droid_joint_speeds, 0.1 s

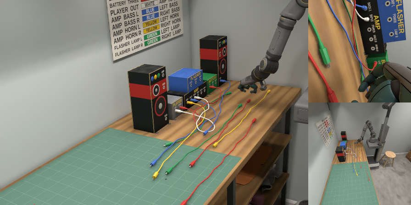R joints -2 22 9 139 57 -38 -67, 434 -28 51, 6 -51 -86, 100 6 4, 10, tips 15 24 90, 14 56 92, 6 36 62. Torso joints 546. Base. Camera -145 1584 664, 54 -77 -35, -83 -55 -7

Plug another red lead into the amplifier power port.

[0.05, 0.43, -0.01, -0.10, -0.39, -0.22, 0.38, 0.87, 0.000, 0.000, 0.000, 0.000, 0.000, 0.000, 0.000, 0.000, 0.000, 0.000, 0.000, 0.000, 0.00]
